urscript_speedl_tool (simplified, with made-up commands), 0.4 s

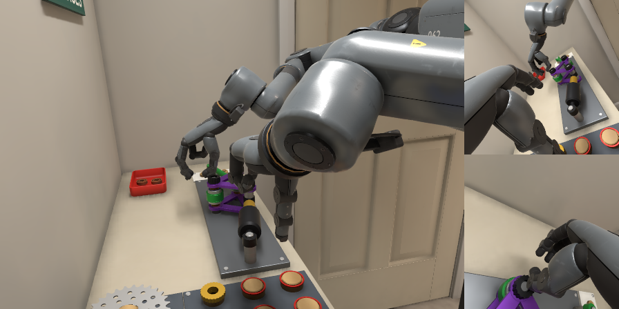R -88 287 750, -1 100 0, -99 -1 15, 25, tips 24 34 117, 26 76 124, 6 76 124, -13 40 66. L 31 214 440, -12 94 31, 36 33 -87, 96, tips 17 13 122, 29 -106 123, 6 -108 124, -13 -40 67. Base. Camera 395, -2 31 95, 100 5 0

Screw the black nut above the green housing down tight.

right: speedl(in_tool([0.026, -0.039, -0.002, 0.00, 0.00, 0.00]), a=5)
right: rq_move(111)
right: set_thumb([-0.007, 0.001, 0.000])
right: set_index([0.000, 0.000, 0.000])
right: set_middle([0.000, 0.000, 0.000])
right: set_ring([0.000, 0.000, 0.000])
left: speedl(in_tool([-0.013, -0.004, 0.008, -0.01, 0.01, 0.00]), a=5)
left: rq_move(0)
left: set_thumb([0.000, 0.000, 0.000])
left: set_index([0.000, 0.000, 0.000])
left: set_middle([0.000, 0.000, 0.000])
left: set_ring([0.000, 0.000, 0.000])
set_base([0.000, 0.000, -0.007])
